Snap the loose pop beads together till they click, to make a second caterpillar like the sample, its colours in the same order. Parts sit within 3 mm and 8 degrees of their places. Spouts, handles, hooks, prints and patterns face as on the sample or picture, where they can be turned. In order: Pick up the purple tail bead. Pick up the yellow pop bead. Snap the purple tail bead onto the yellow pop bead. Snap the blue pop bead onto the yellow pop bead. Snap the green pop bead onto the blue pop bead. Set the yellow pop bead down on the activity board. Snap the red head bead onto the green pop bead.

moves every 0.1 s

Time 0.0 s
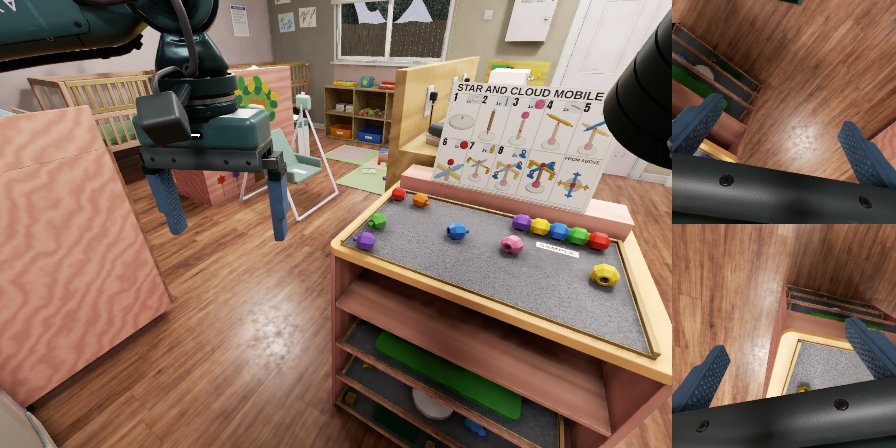C532 R622544282500600500401500510110e549504289 L466548317500600500401500510110e398505287

hold
B503501498
B511503491
B522505482
B534507473
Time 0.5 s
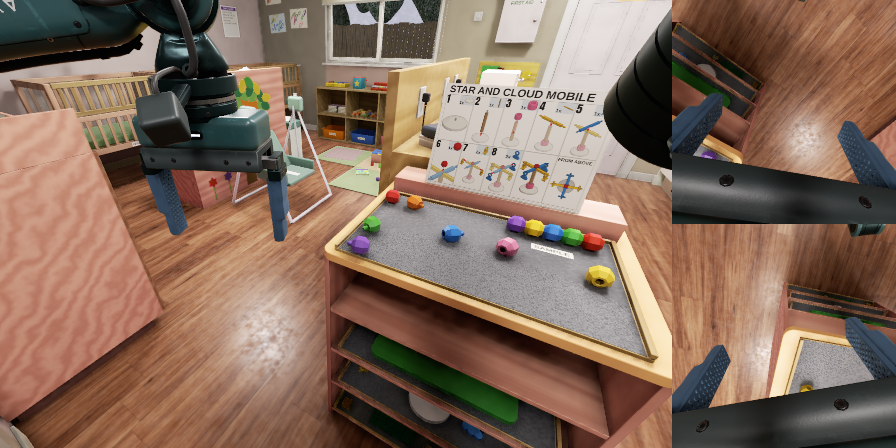C532 R623544282500600501401500510110e549504288 L466548317500600500401500510110e398506285

B544509466
B552511459
B559512453
B564512449
B567513447
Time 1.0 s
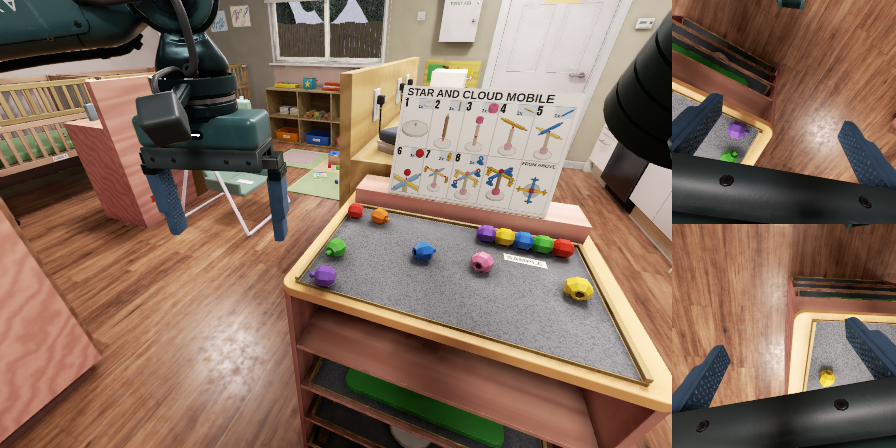C532 R623544282500600501401500510110e548504287 L466548317500600500401500510110e398505282

B568513446
B567513446
B564512448
B560511452
B553510458
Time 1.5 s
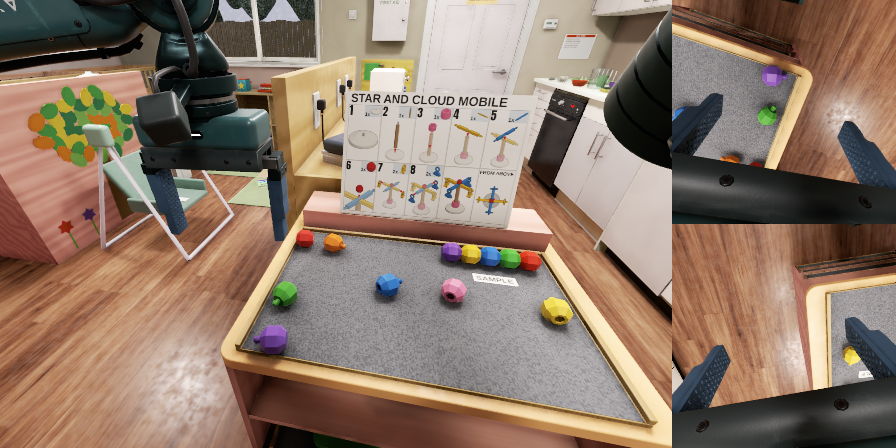C532 R623544282500600500401500510110e548504287 L466548317500600500401500510110e398505282

B545509465
B535508472
B524506481
B512503489
hold
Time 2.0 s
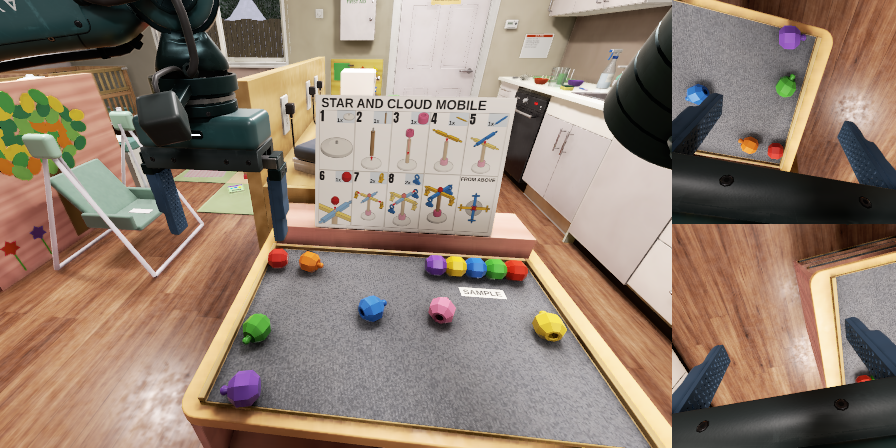C532 R622544282500600500401500510110e549504289 L466548317500600500400500510110e399505287

hold
hold
hold
hold
hold
hold
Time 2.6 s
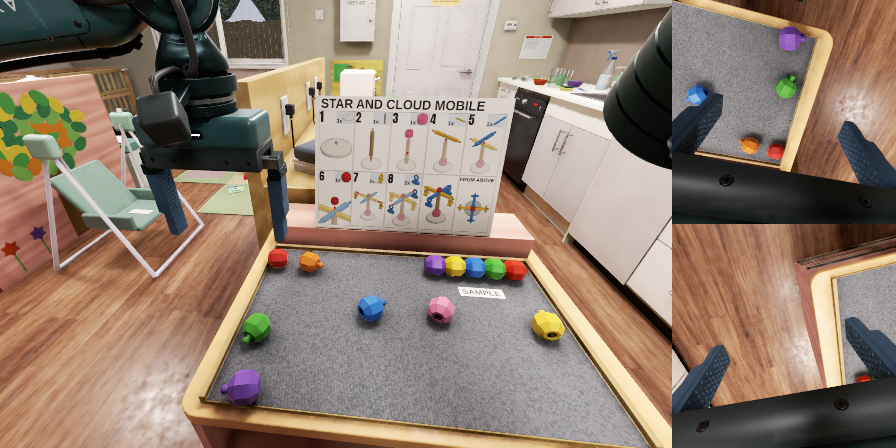C532 R622544282500600500401500510110e549504289 L466548317500600500401500510110e398505287

Re498489493
Re496478485
Re496473480
Re498474479
Re499475478
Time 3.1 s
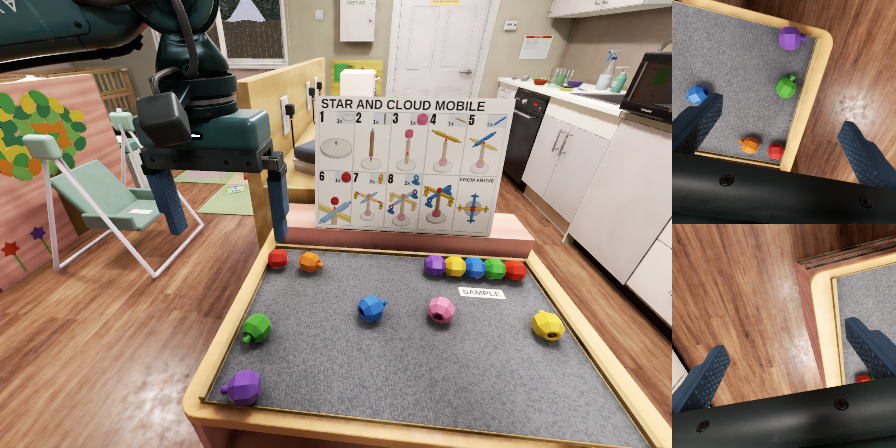C532 R622545282500600500401500510110e548495282 L466548317500600500401500510110e398506287

R499501501500498500460e500479480 L500502499500497500460
R497504503500493500460e498489488 L500509497500489500460
R494508508500486500460e496496495 L500518495500478500460
R490513514500476500463e492499498 L500528493500464500465
R486517519500466500500e490499497 L500535490500454500500
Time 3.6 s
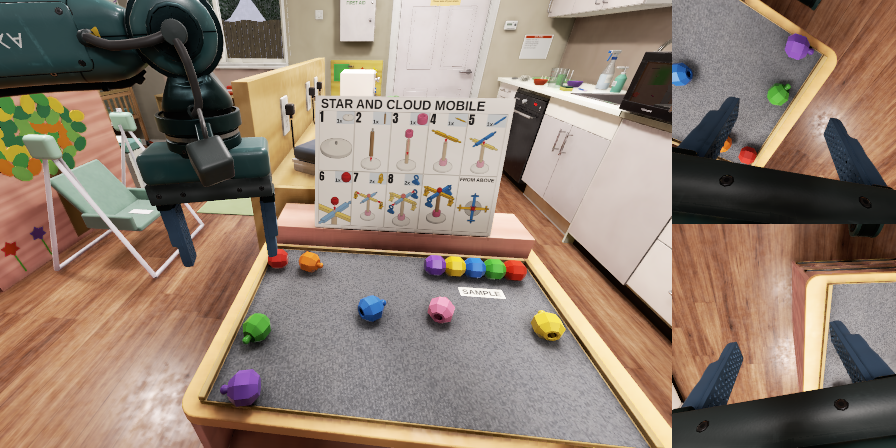C532 R619549287500600500401500484079e546489276 L466557314500600500404500471077e397506286

R482521523500457500500e489499496 L500540488500449500500
R480524526500452500500e490498496 L500542488500447500500
R478526528500449500500e492498497 L500544488500445500500
R478527529500447500500e494498497 L500545488500446500500
R478526530500446500500e497499498 L501545489500449500500
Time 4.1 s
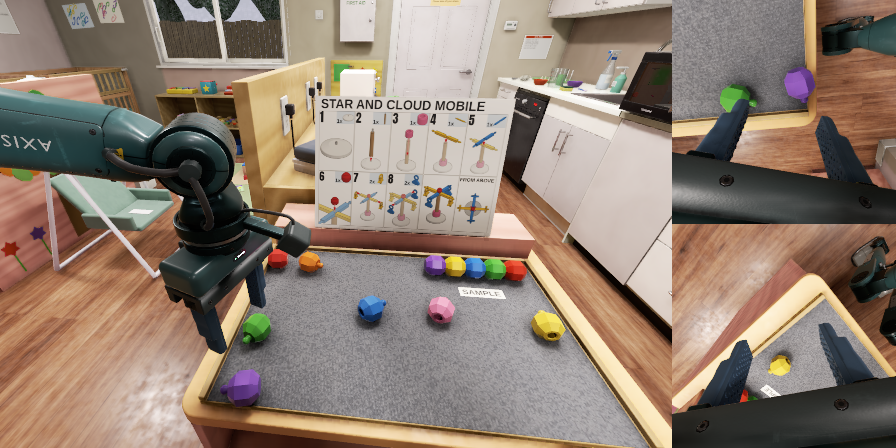C532 R609561301500600500451500413064e541488274 L466579308500600500467500406064e397507286

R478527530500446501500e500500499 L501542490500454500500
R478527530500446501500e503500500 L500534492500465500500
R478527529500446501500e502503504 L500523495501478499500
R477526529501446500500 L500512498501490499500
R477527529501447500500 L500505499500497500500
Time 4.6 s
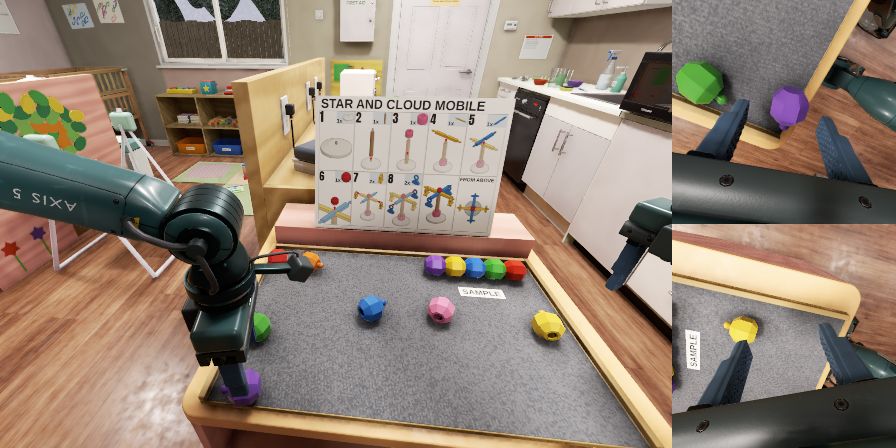C532 R597575316500600500544500410064e542489276 L466593305500600500512500401064e399508289

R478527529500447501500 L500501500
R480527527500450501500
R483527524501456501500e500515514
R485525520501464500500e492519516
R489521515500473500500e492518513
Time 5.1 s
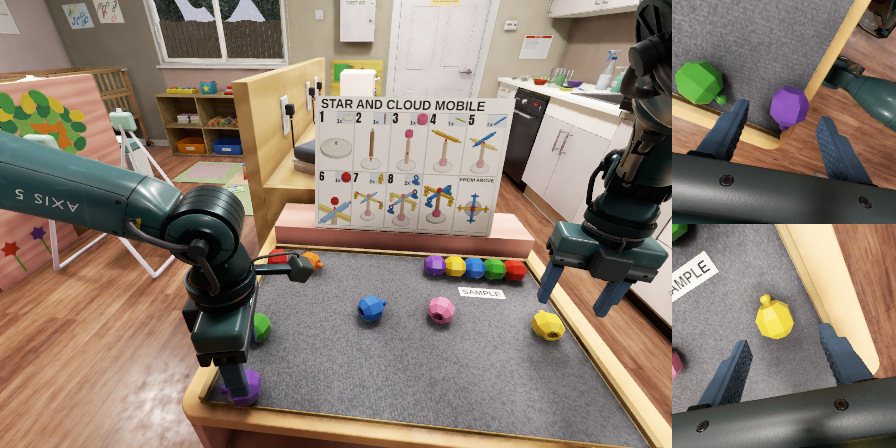C532 R588588328500600500593500464064e543496282 L466593305500600500512500401064e399508290

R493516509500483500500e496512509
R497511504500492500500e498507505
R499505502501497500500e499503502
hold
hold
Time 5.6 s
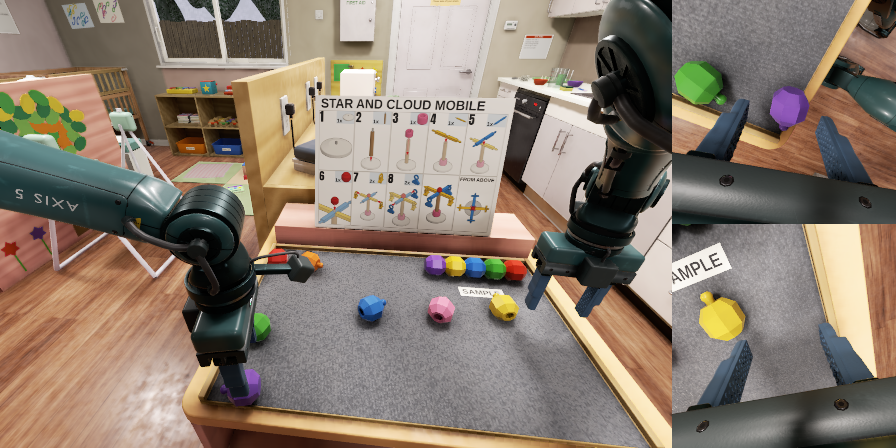C532 R586593331500600500598500480064e542499285 L466593305500600500512500401064e399508290

hold
R500500499
R494500503497498500500
R481500511492491500500
R468501520487484500500
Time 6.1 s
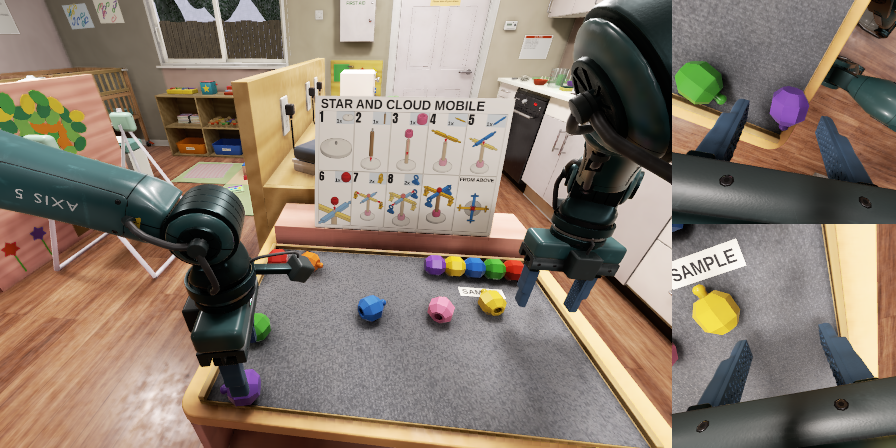C532 R581592334500600493599499488064e540501286 L466592305500600500512500401064e399508290

R460501525483480501500
R462501523483481502500
R477501514489488502500
R491501505
R498501501
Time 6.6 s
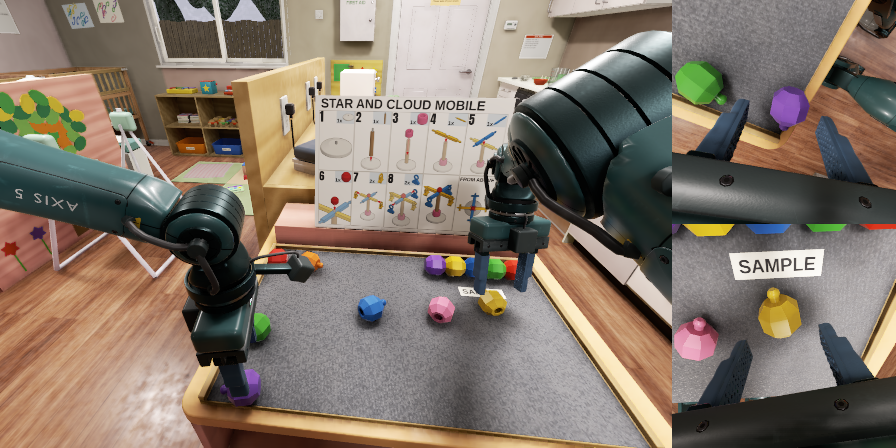C532 R568593341502597474600500510064e538513292 L466592305500600500512500401064e399508290

R499501500500500500500
hold
hold
L500501500
R500502501 L499503499
R500503501 L498504497
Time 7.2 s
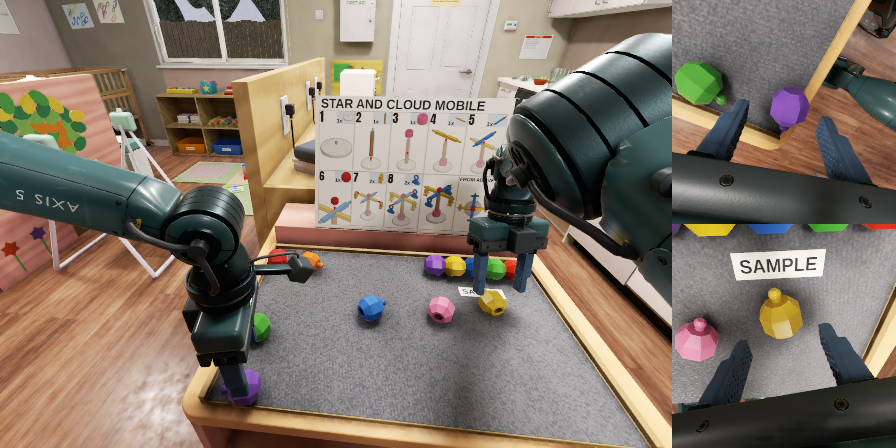C532 R568593342503597474600500510064e538513292 L466593305500600500512500401064e399508290

R500504500 L498504496
R500504500 L498505497
R500505500 L498506498
R500505501 L498506498e497507502
R500505500 L498505498e497508502
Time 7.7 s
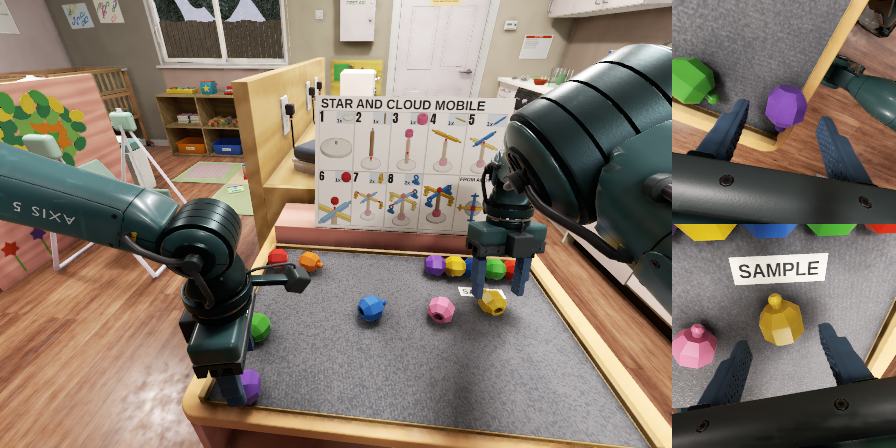C532 R568595342502597474600500510064e538515293 L465596303500600500512500401064e398510290

R500505500 L499505498e497506502
R500505500 L500505499e499505503
R500505500 L500506500e499506503
R500505500 L500506500e499506503
R500505500 L500506500e500506503
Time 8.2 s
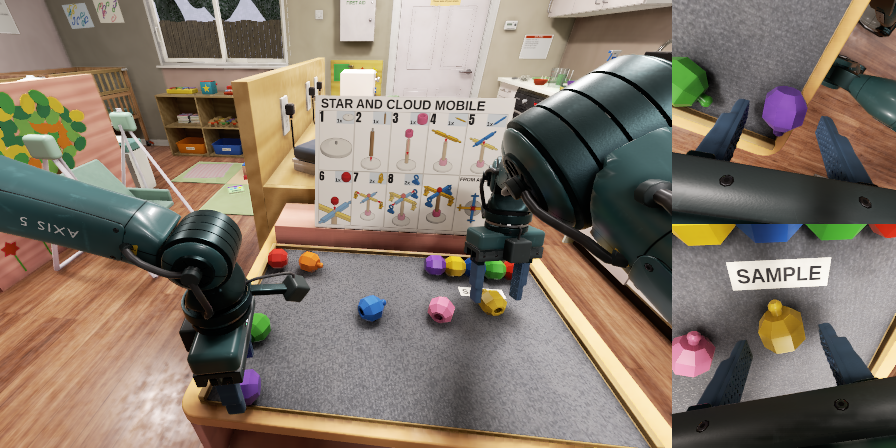C532 R568598342502597474600500510064e539516293 L465599303500600500512500401064e398513291

R500505500 L500506500
R500506500 L500506501
R500506500 L500506500
R500505500 L500506500
R500505500e497505501 L500506500
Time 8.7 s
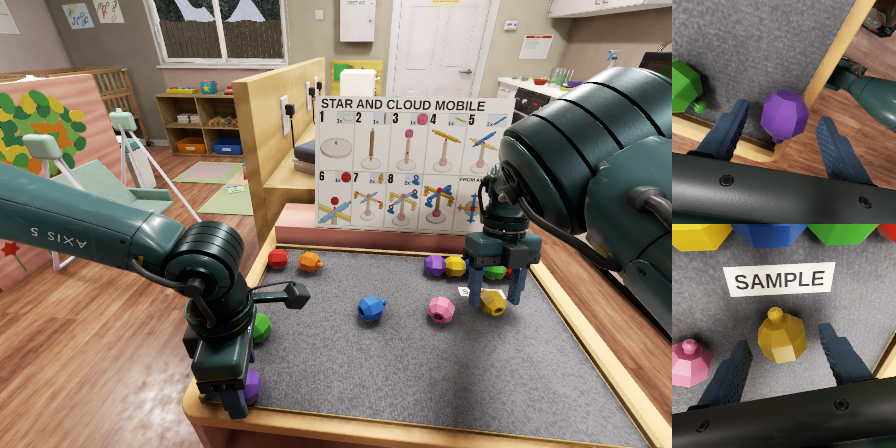C532 R568601342502597474600500510064e539517294 L465602303500600500512500401064e398515293

R500505500 L500506500
R500505500 L500506500
R500505500 L500506500e498508503
R500504500 L500504500
hold
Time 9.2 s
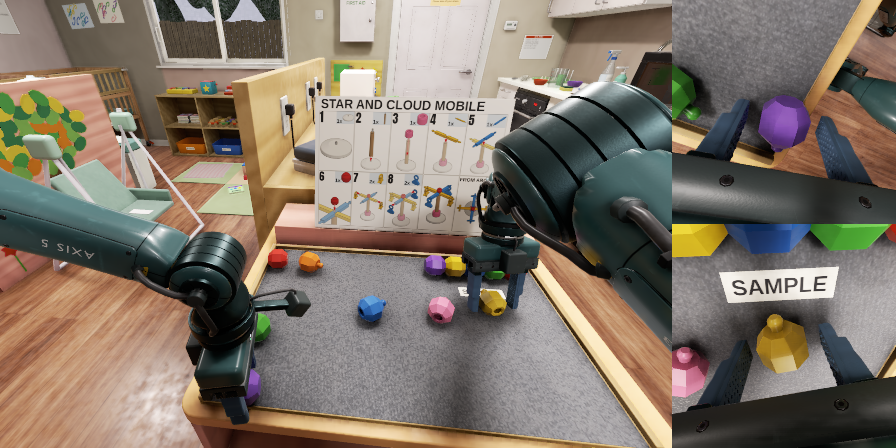C532 R568604342502597474600500510064e538519295 L465605303500600500512500401064e398518294

hold
R500500500500500500462 L500500500500500500462
hold
hold
hold
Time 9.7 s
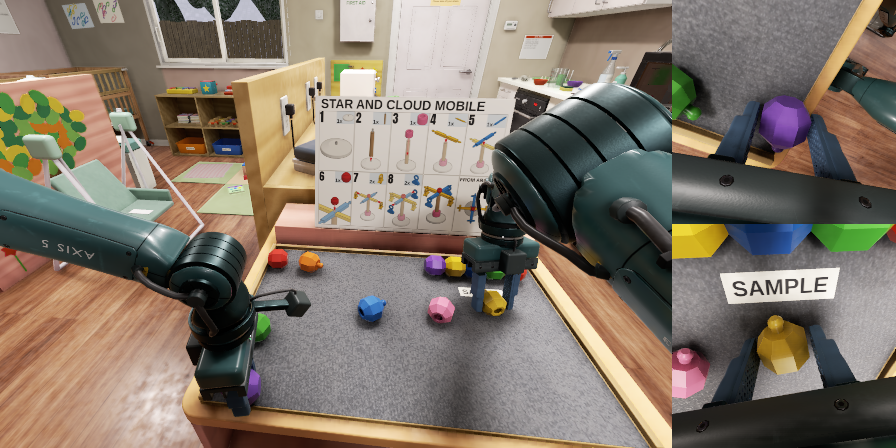C532 R568604342502597474600500510047e538519295 L465605303500600500512500401046e398518294

hold
hold
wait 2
R500493500 L500493500
R499485500500500501500 L501485500
R495473498500500506500 L506476500500503498500
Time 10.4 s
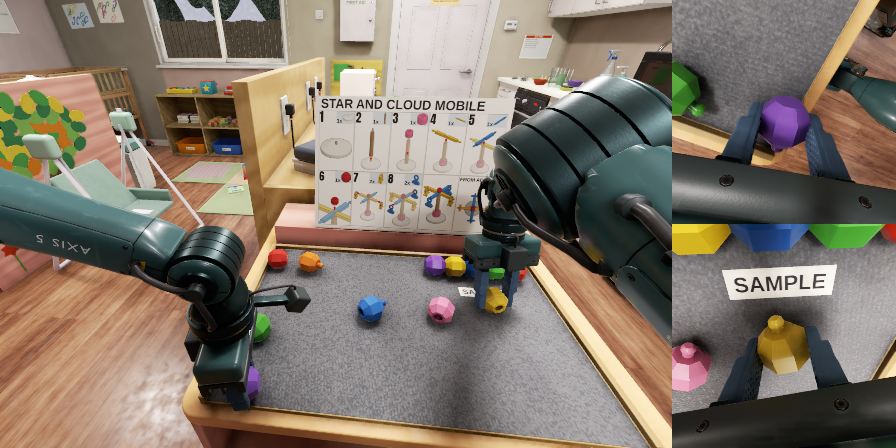C532 R568601342502597474600501510040e538518294 L465602303500600500512500401039e397517293

R489466495499500513500e508481494 L514470501500507496500
R481462491498501524500e514482495 L529470504501515493500
R473465488497502533500e519487497 L545474505503523489500
R469472485496502538500e521492499 L559482506505531486500
R470479484497501538500e519499502 L567488507507535484500
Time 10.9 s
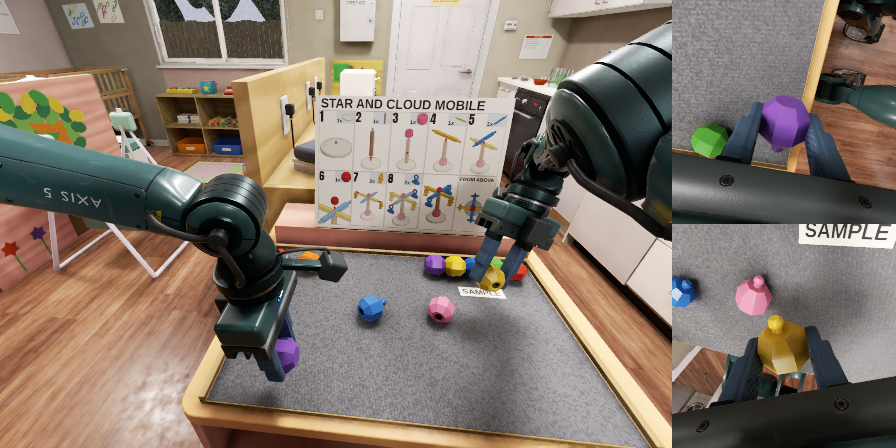C532 R557584337460587471590543508040e545510292 L483588305515599502480505402039e403513295

R476486485498501531500e513501502 L572492508510537482500
R484491488498501521500e507502502 L573493508512536481500
R491495492499501511500 L573493508515536481500
R497499496499500504500 L573492508518535482500e537516518
L572492508520533482500e539515515
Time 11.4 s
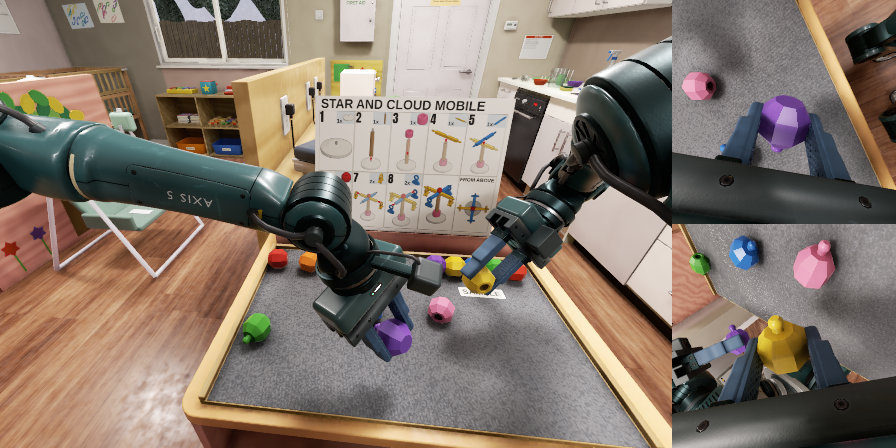C532 R550579331434568469570571505040e548510292 L520584309546589504432538438039e421520306

R500500499 L571492508521531483500e539517513
L565493509521528484500e537518510
R500500500 L556494509520523486500
L539495508515516490500
L523498507509509494500
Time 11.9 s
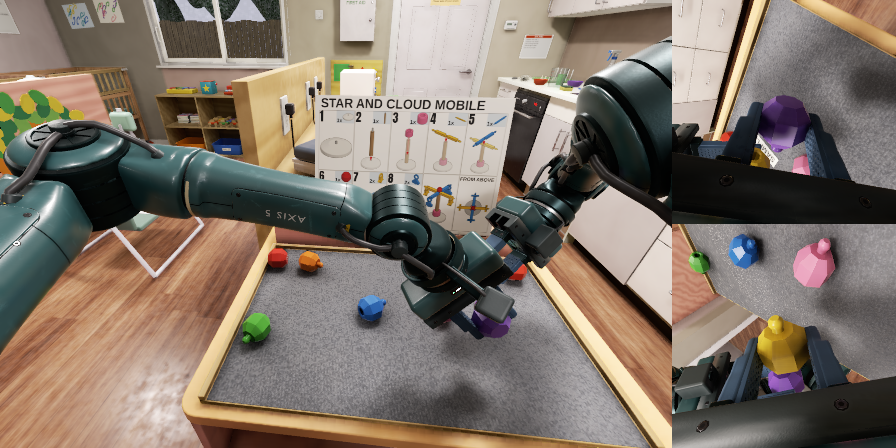C532 R550579331434568469570571505040e548510292 L550580313568573505428568489039e439528311

L510499506505504497500
L503500505
hold
hold
hold
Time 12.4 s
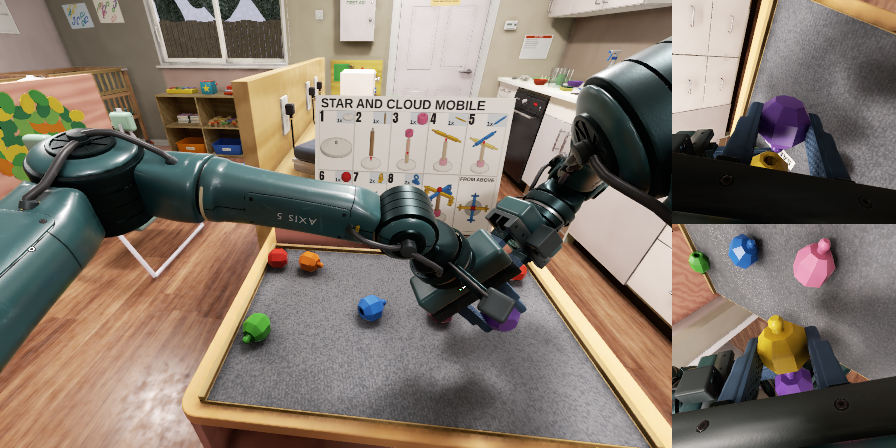C532 R550579331434568469570571505040e548510292 L553580315570571505429571495039e441530311

R499500494
R498500488501501500500
R498499487
R500499489
R501500491 L500500501
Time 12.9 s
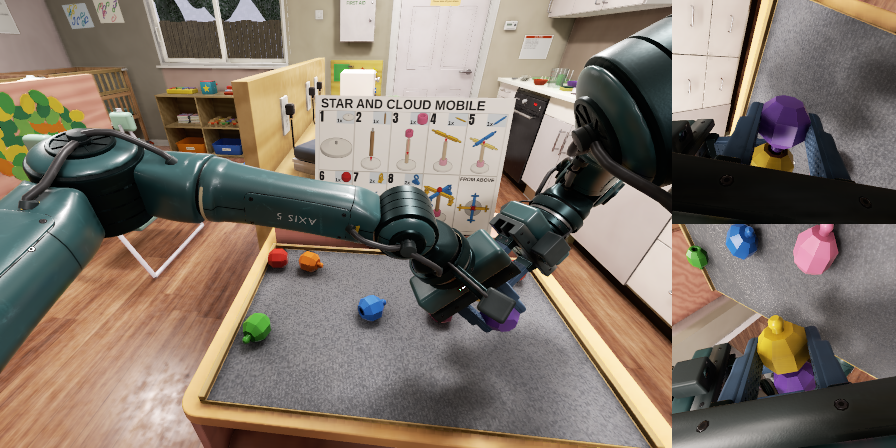C532 R549579326434569470571571505040e546507290 L553580315570571505429571495039e441530311

R501501491499499500500 L500500502
R501500493498499500500 L500499505500499500500
R501500495 L499499507501498500500
L499499509
R500501495
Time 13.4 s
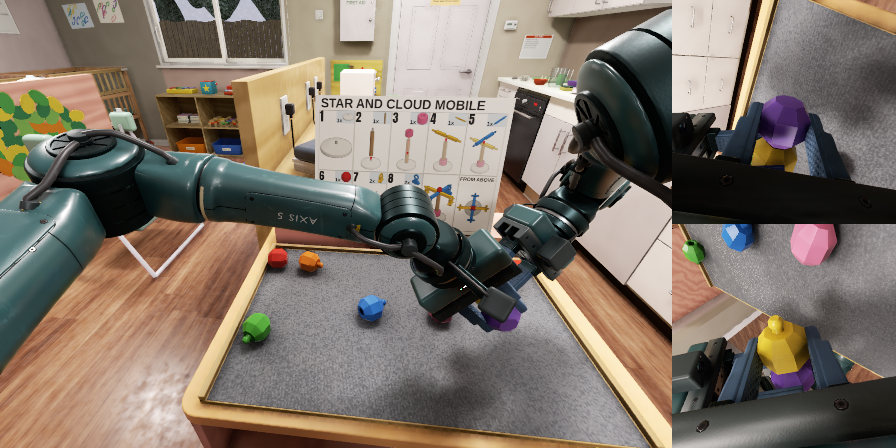C532 R550579324434568470570571505040e545506290 L553580315570571505429571495039e441530311

hold
hold
R500501494496498500500 L498499512502497500500
R500502493494497500500 L497498515
R500502491 L497498519503496500500
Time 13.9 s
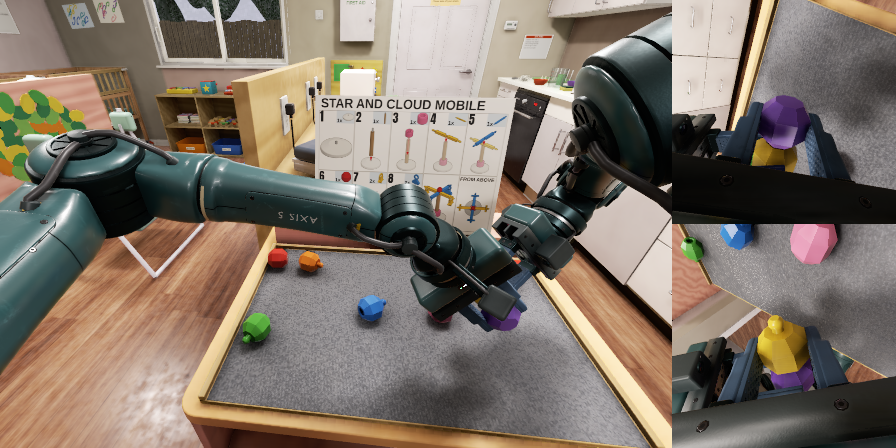C532 R550579324434568467570571504040e545507290 L553580316570571504429571494039e441530311

R501502489495498500500 L497498521
hold
R500503488
hold
L496498520
R500503489 L496498519
R500502491497498500500 L497499514504497500500
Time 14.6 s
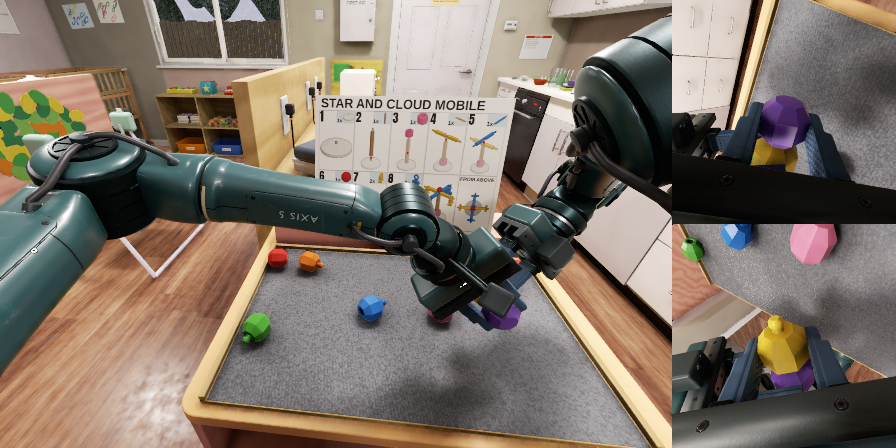C532 R550579324434568468570571504040e545507290 L553580316570571504429571494039e441530311

R499502494498499500500 L497500508503498500500
R499502496499499500500 L498501502502499500500
R499501499500499500500 L499501498501500500500
L500500498
L500500498
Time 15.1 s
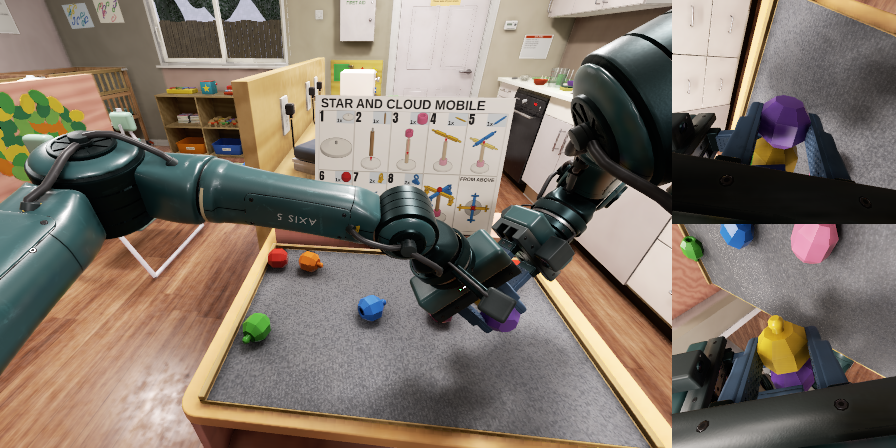C532 R549579324434568468570571505040e545507290 L553580315570571505429571494039e440530311

R500500501
hold
R500500501 L500500499500501500525
hold
L500500499
hold
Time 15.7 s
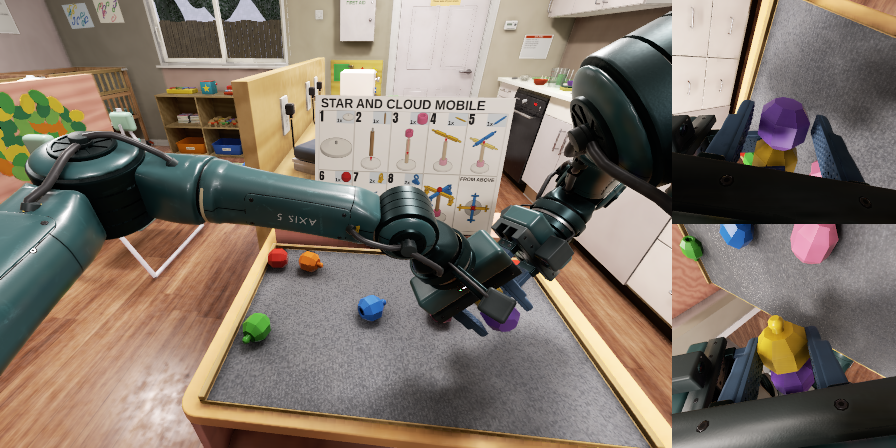C532 R549579324434568467570571505040e545507290 L553580315570571504429571495060e440530311

hold
hold
hold
L497497500
L492493500
L485488500498498501500
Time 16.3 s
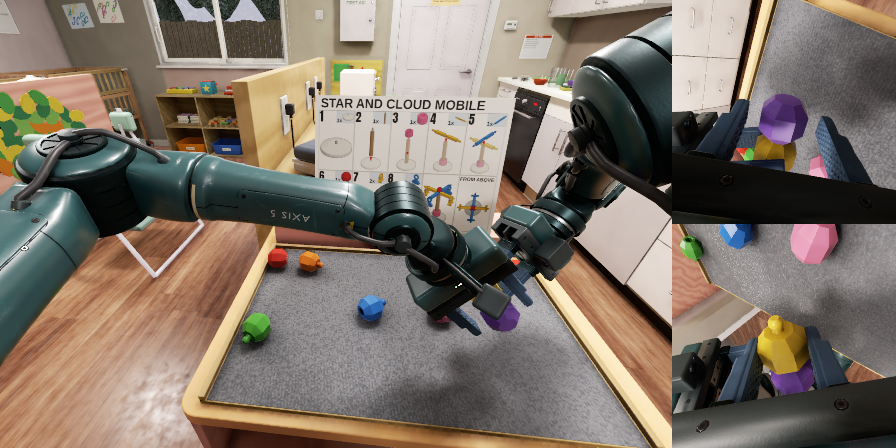C532 R549579324434568467570571505040e545507290 L551578315570571505429571494064e439530311

L479486501496496502500
L470488505490490505500
L464493509484484509500e479488495
L461500514479477513500e483485494
L461507516477472516500
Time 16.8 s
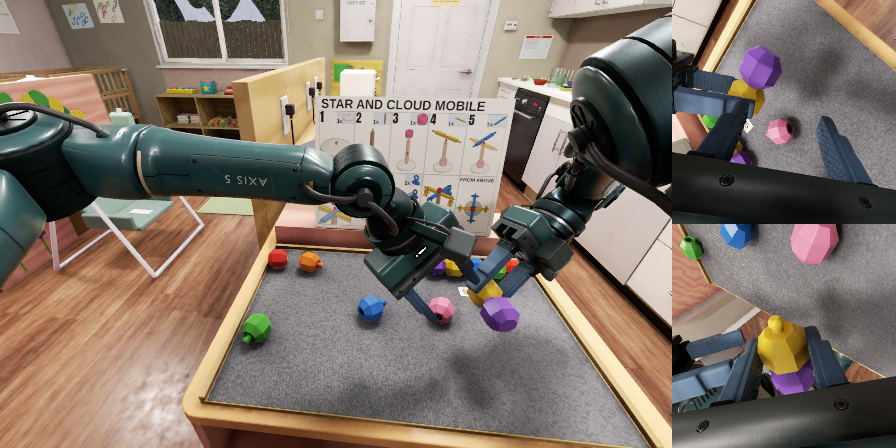C532 R549580324434568467570571505040e545507290 L534575319558581503427554458064e429524309

L462512518476467517500
L464513518477464518500
L467513518479462519500
L472513518482461520500
L478513517485460520500e524486498
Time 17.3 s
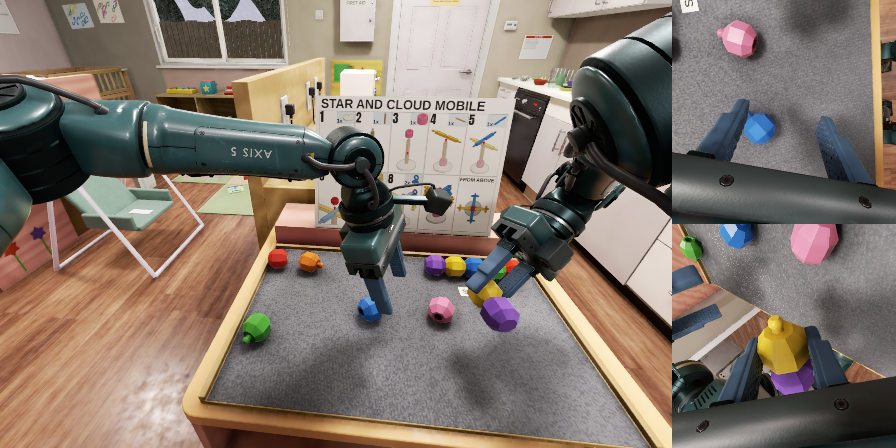C532 R549580324434568467570571505040e545507290 L517582328528596497465508407064e430519307

L483513516488460521500
L488513516491459521500
L492514515493460521500
L495515514496463519500
L497516512499467517500
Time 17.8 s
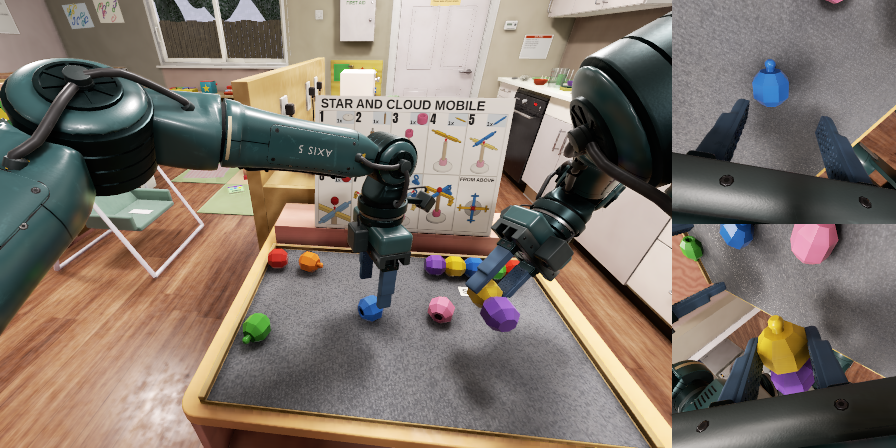C532 R549580324434568467570571505040e545507290 L512589336496600492534494406064e448516307

L498515509501475514500
L499513505501483510500
L500509503501491505500
L500506501
hold
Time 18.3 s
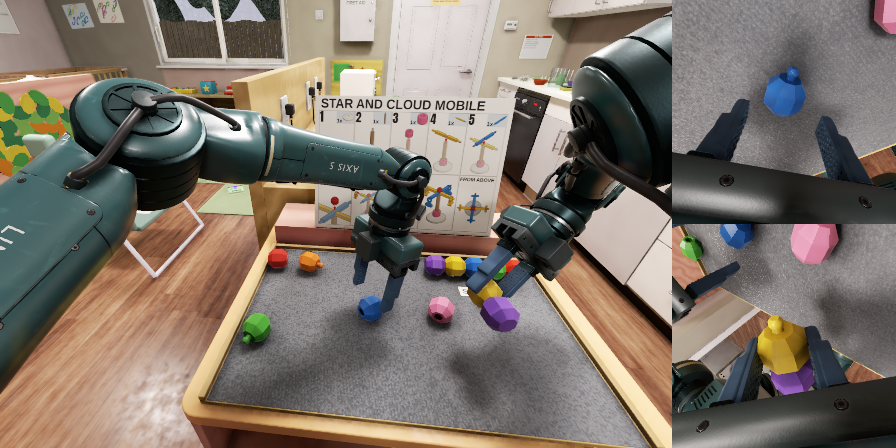C532 R549580324434568467570571505040e545507290 L511594338485598491554500416064e457520307

hold
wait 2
L500502501500502500500
L500505501500503500500
L500506501500503500500
L500506500500503500500
